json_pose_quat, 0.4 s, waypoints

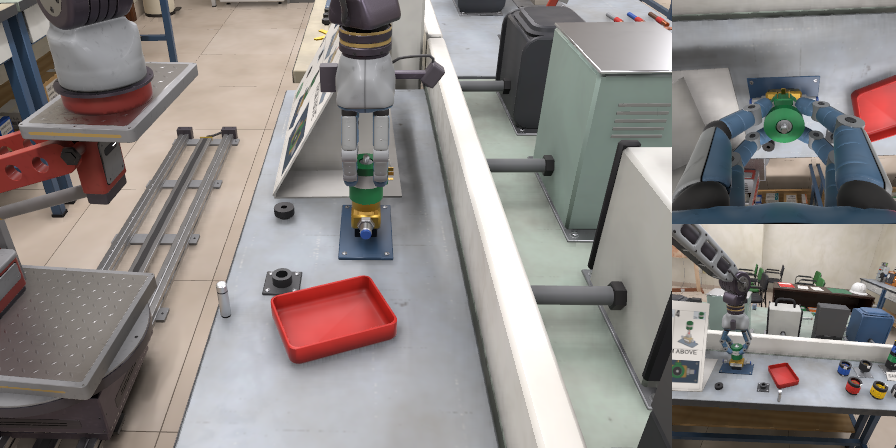R 805 -328 99, 1 0 -100, 8 -100 0, 24, tips 19 -20 147, 18 20 147, -18 19 146, -18 -19 146. Base. Camera 866 -1019 463, -12 83 -54, 99 13 -2
{"arm": {"position": [0.805, -0.328, 0.099], "rotation": [0.002, 0.999, 0.039, 0.003], "gripper": 0.024, "thumb": [0.019, -0.020, 0.147], "index": [0.018, 0.020, 0.147], "middle": [-0.018, 0.019, 0.146], "ring": [-0.018, -0.019, 0.146]}, "base": [0.000, 0.000, 0.000]}

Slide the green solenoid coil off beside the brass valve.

{"arm": {"position": [0.805, -0.329, 0.133], "rotation": [0.003, 0.999, 0.041, 0.004], "gripper": 0.009, "thumb": [0.018, -0.011, 0.144], "index": [0.018, 0.009, 0.143], "middle": [-0.018, 0.009, 0.143], "ring": [-0.018, -0.009, 0.143]}}
